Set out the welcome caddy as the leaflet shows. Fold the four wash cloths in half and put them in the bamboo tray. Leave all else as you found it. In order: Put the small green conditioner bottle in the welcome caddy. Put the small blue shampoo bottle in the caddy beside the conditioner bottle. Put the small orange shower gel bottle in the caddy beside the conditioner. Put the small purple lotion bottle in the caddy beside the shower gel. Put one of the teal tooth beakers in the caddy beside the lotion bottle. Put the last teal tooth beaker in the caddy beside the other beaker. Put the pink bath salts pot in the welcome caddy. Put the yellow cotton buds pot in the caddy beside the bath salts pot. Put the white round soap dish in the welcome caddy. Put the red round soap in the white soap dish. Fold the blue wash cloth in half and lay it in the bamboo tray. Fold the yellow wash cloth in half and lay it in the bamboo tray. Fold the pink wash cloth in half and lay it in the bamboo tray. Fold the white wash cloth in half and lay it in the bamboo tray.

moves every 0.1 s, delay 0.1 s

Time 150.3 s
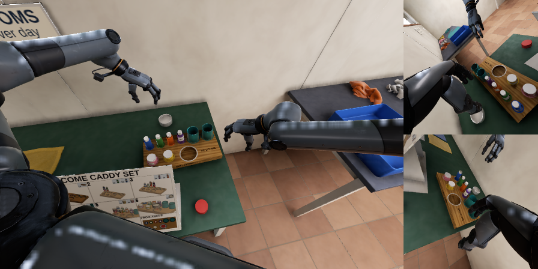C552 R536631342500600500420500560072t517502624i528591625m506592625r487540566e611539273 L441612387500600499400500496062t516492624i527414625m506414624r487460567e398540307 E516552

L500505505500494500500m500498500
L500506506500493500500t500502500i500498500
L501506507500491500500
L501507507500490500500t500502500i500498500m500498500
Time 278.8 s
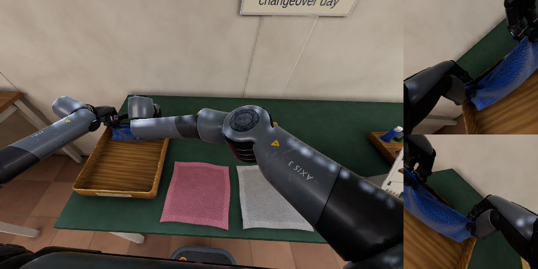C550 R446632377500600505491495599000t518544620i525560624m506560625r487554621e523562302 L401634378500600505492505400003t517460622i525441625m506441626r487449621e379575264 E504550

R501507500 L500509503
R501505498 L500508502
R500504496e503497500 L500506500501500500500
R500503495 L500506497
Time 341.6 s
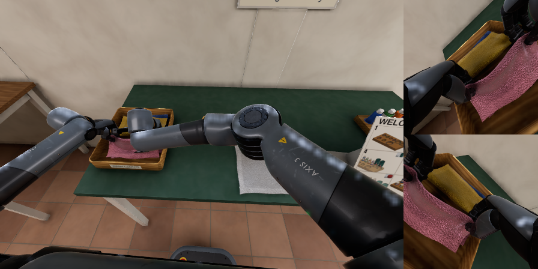C550 R447640362501600493492507599003t519543621i525562625m506561625r487555621e529562305 L401639363500600493487493401000t518456621i525439625m506441624r487446621e380583254 E504550

R501500512 L500500502
R501500512 L500500502
R501500510t502521491i499483494m500490496 Lt503477489
R500500506501500500500t501516493i499486495m500492496 L500500501t502486494i499515495m500507498r500498500
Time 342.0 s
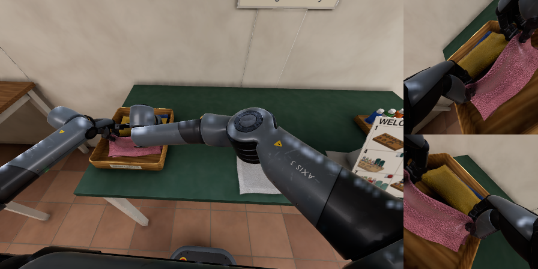C550 R447640367501600492492508599003t519543621i525562625m506562625r487555621e526563303 L401639363500600493487493401000t518456621i525439625m506441624r487446621e380583254 E504550

R500499503t500514495i499487496m500492497 L500499502t500503500i500505498m500501499r499493500
R501499503501500500500t500507498i499490497m500494498r500502500 L501499502501500500500t499511502i500500499m500498500r499492500
R501499503t499495501i500497499m500499499r499506500 L501499503t499512502i500499499m500497500
R500499503501500500500t498487502i500502500m500503499r499508500 L500499503501500500500t499515502i501495500m500493500r499494500
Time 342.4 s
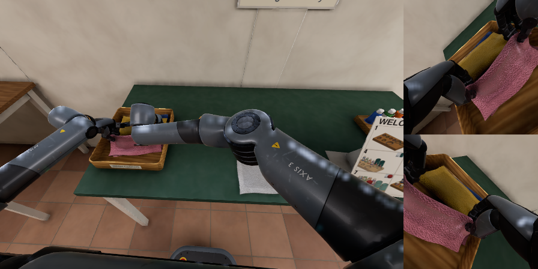C550 R447640369501600494492506599004t519542622i525562625m506562626r487556621e525564303 L402639364500600494487494401007t517463622i525439624m506440624r486440621e380583255 E504550

R500499503502500501500t498489502i500500499m500501499 L500498503t500508501m500496500
R500498503t499485501i501507500m500506500r499508500 L500499503501500500500t500507500i501494500m500494500r499494500
R501498502501500500500t500495500i500503500m500502500r500503500 L501498503t500502500m500497500
R500498503t500493500i501507500m500507500r499507500 L501498503501500500500t500505500i501494500m500494500r499494500
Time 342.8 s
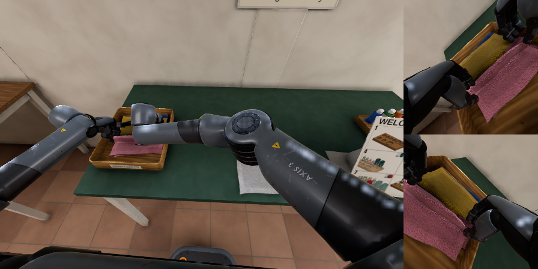C550 R447639370500600496492504600024t517526624i525566625m506566625r486566621e525564303 L402638366500600495487495401026t517475623i525432624m506432624r486433621e381584256 E504550

R500498503501500500500t500499500i500502500m500502500r500503500 L500498503t500503500i500496500m500497500
R500498503t500494500i501507500m500507500r499507500 L500498503502500500500t500506500i501494500m500493500r499493500
R500498503501500500500t500498500i500503500m500502500r500502500 L500497504t500503500i500497500m500497500r500497500
R500497504t500493500i501507500m500507500r499507500 L500497504t500507500i501493500m500493500r499494500
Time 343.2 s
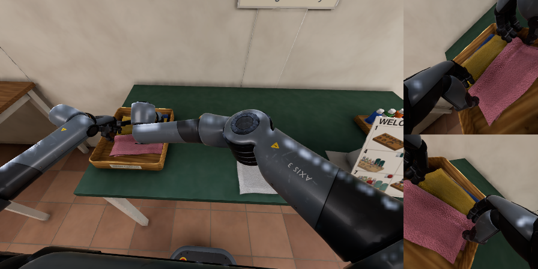C550 R447638372501600497492503600034t517522624i526572625m506572625r485572621e524564302 L402637367500600497487497401037t516480623i526426624m506426624r485426621e381584256 E504550

R500497503501500500500t500498500i500502500m500502500r500502500 L500497503501499500500t500504500i500497500m500497500r500497500
R501497503t500493500i501506500m500507500r499507500 L501497503t500508500i501493500m500493500r499493500
R501497504501500500500t500498500i500502500m500502500r500502500 L501497503501500499500t500503500i500498500m500498500r500497500
R501496504t500493500i501507500m500507500r499507500 L500497504t500507500i501493500m500493500r499493500
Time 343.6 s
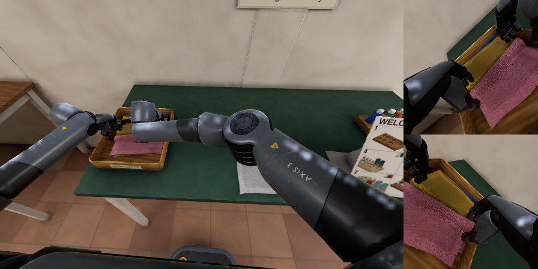C550 R447637373501600498492502600043t517517624i526577625m506577625r485577621e524564302 L402636369500600498487498401049t516486623i527421624m506421624r484420621e381584257 E504550

R500496503501500500500t500498500i500502500m500502500r500502500 L500496504501500500500t500503500i500498500m500498500r500498500
R500496504t500493500i501506500m500507500r499506500 L501496504t500507500i501493500m500493500r499493500
R500497504501500500500t500491500i501508500m500508500r499508500 L501496503501500500500t500506500i501494500m500494500r499494500
R500498502 L500498502
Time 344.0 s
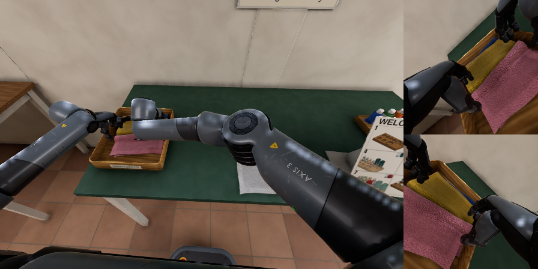C550 R447636375501600499492501600055t517511624i527582625m506583625r484583621e524563302 L402635371501600499487499401060t516492623i527415624m506415624r484414621e381584258 E504550

Rm500504500
hold
hold
R504497498 L504496499
R507493496 L507493498
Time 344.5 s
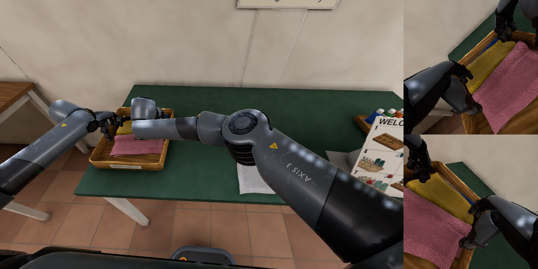C550 R447635375501600500492501600067t516505624i527588625m506589625r484589621e523563302 L402635371501600500487500401067t516495623i527411624m506411624r484411621e381584258 E504550

R510491495e518487510 L510491497
R511491494501500501500 L512491496
R513490493 L514490496
R515490493 L515490495500500501500
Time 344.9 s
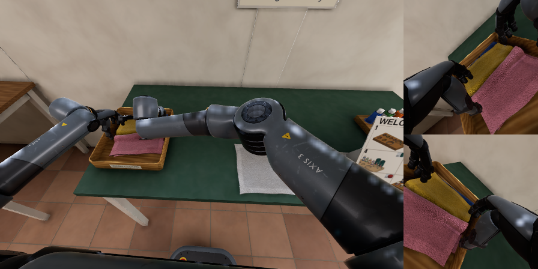C550 R451632373500600501492499600067t516505624i527588625m506589625r484589621e533558307 L406631370501600500487500401067t516495623i527411624m506411624r484411621e381583258 E504550

R519490493 L519490495
R522492492 L522492494
R525493491 L526493494500501500500
R527496491e531489504 L528496493
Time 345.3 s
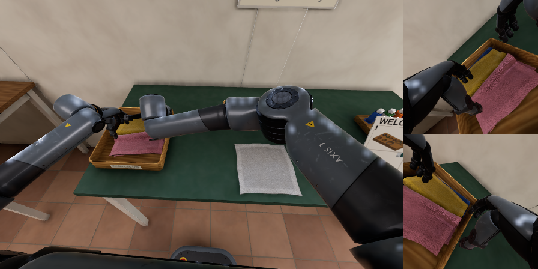C550 R458628370500600501492499600067t516505624i527588625m506589625r484589621e542554310 L413627368500600500487500401067t516495623i527411624m506411624r484411621e381584258 E504550

R531498491e532488503 L532497492
R535499490 L535499491
R538500489 L538499491
R539501489 L539500491
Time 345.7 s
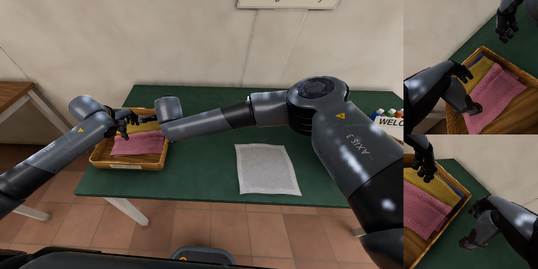C550 R471627366500600501492499600067t516505624i527588625m506589625r484589621e556551311 L427626364500600500487500401067t516495623i527411624m506411624r484411621e383587259 E504550

R538500490 L538499491
R537500490e535493494 L537500491
R537500489e535491492 L538500491500501500500
R538500489e534493489 L538500490
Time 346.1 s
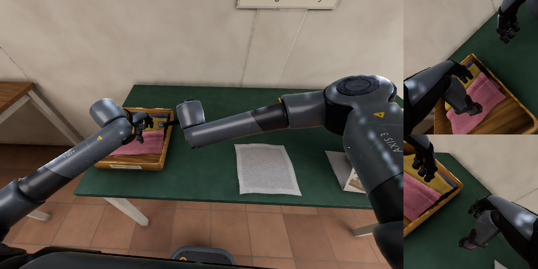C550 R488627361499600501492499600067t516505624i527588625m506589625r484589621e572549309 L443626361500600500487500401067t516495623i527411624m506411624r484411621e387592263 E504550

R539500489e534493487 L538499490
R539500489e534493485 L539499491
R538500489500501500500e533495483 L539500491
R538501489e531494482 L539500491e518510516
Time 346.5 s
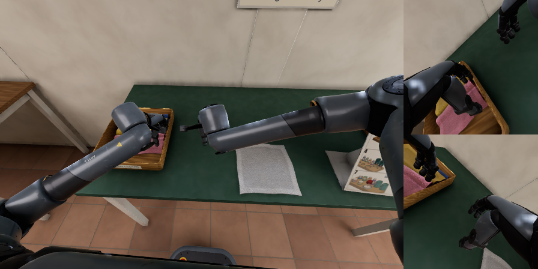C550 R504627356499600501492499600067t516505624i527588625m506589625r484589621e587545304 L459626357500600500486500401067t516495623i527411624m506411624r484411621e393597269 E504550

R539501489 L539500491
R538499490 L538499491
R538501489 L538500490
R537501490 L537501491500501500500
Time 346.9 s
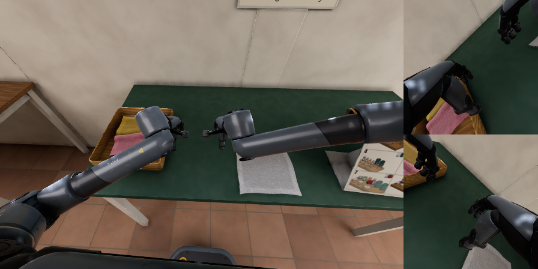C550 R523627351499600501493499600067t516505624i527588625m506589625r484589621e604543292 L478626352500600500486500401067t516495623i527411624m506411624r484411621e404602277 E504550

R538502491e524493474 L537503492
R538504491e521492474 L538504492
R538506492 L538505492
R539507492 L538506492
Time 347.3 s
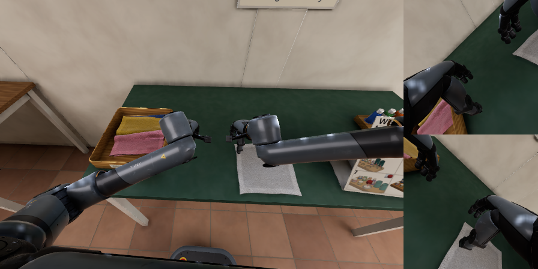C550 R537628348499600501493499600067t516505624i527588625m506589625r484589621e612541283 L492627349499600500485500401067t516495623i527411624m506411624r484411621e413605282 E504550

R539507492 L538507492
R539508492 L538507492
R538508493 L537507492e527502510
R537507493 L536506492e527501509
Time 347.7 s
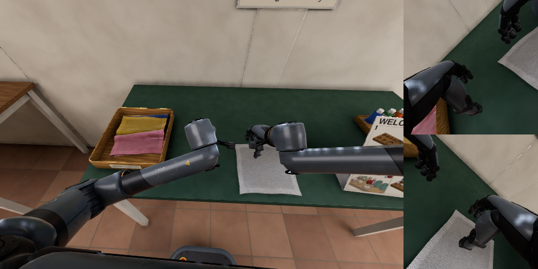C550 R556631344499600501493499600067t516505624i527588625m506589625r484589621e621540268 L511630345499600500485500401067t516495623i527411624m506411624r484411621e428608287 E504550

R537507492 L537507492e529501507
R538507493 L538507492e530501506
R538508493 L537507492e530500505
R537507493 L536507492e529499503
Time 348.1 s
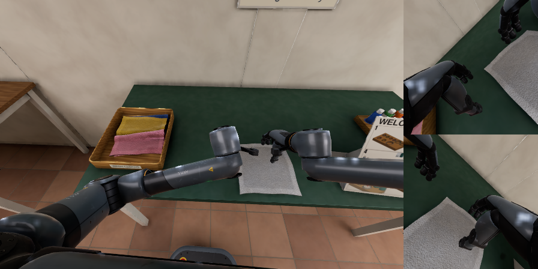C550 R572635341499600501493499600067t516505624i527588625m506589625r484589621e625538257 L527633342499600500485500401067t516495623i527411624m506411624r484411621e441608290 E504550

R533507493 L533506493e527498502
R529507494 L528506494e524498501
R523509495 L523509495e519499500
R519511496 L518511496
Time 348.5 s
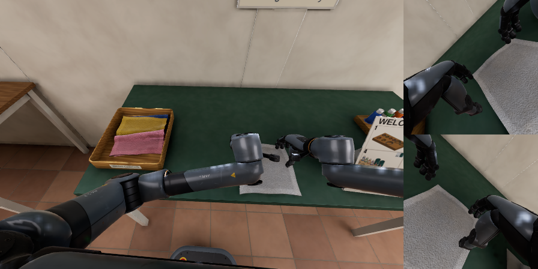C550 R584637338499600501493499600067t516505624i527588625m506589625r484589621e626537251 L539636339499600500485500401067t516495623i527411624m506411624r484411621e450608291 E504550

R514512498 L514512497
R510512499 L510512499
R506513499 L506512499
R503512499 L503512499
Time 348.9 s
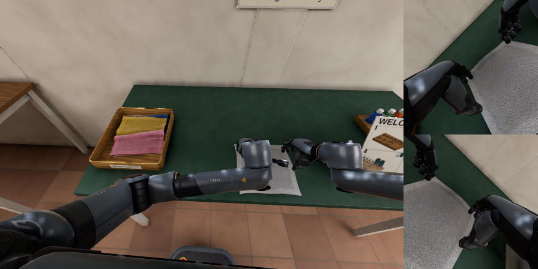C550 R591642337499600500493500600067t516505624i527588625m506589625r484589621e626539250 L546641338499600500485500401067t516495623i527411624m506411624r484411621e455607290 E504550

R502511500 L502512499
R501510499 L501510499
R501506500 L500506500
hold
